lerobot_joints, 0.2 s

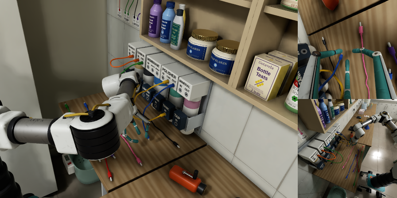R joints 119 54 -114 109 -102 77 102, 588 -255 67, 37 -16 -92, -62 69 -37, 39, tips 0 -26 200, 23 13 199, -23 13 199. Torso joints 287. Base. Camera 126 -899 780, 51 67 -54, 82 -57 8
{"j1.pos": 119.2, "j2.pos": 53.5, "j3.pos": -113.8, "j4.pos": 108.6, "j5.pos": -101.6, "j6.pos": 76.6, "j7.pos": 101.6, "grip.pos": 22, "thumb_x.pos": 0.0, "thumb_y.pos": -25.9, "thumb_z.pos": 199.8, "index_x.pos": 22.8, "index_y.pos": 12.8, "index_z.pos": 199.3, "middle_x.pos": -22.6, "middle_y.pos": 12.9, "middle_z.pos": 199.3, "t1.pos": 287.4, "forward.pos": 0.0, "left.pos": 0.0, "turn_left.pos": 0.0}

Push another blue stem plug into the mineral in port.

{"j1.pos": 118.2, "j2.pos": 52.1, "j3.pos": -114.1, "j4.pos": 106.0, "j5.pos": -101.7, "j6.pos": 75.1, "j7.pos": 102.6, "grip.pos": 23, "thumb_x.pos": 0.0, "thumb_y.pos": -26.3, "thumb_z.pos": 200.0, "index_x.pos": 23.4, "index_y.pos": 13.0, "index_z.pos": 199.4, "middle_x.pos": -22.8, "middle_y.pos": 13.2, "middle_z.pos": 199.7, "t1.pos": 286.1, "forward.pos": 0.0, "left.pos": 0.0, "turn_left.pos": 0.0}
